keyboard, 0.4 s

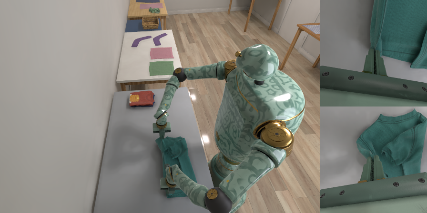R -24 1013 743, -1 100 -1, 100 1 6, 4. L 9 1085 419, -13 99 -1, 99 13 5, 2. Base. Camera 1135, -2 70 71, 100 4 0

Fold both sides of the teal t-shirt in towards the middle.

R> d31 f4 s1 x2 L> d18 w1 x2
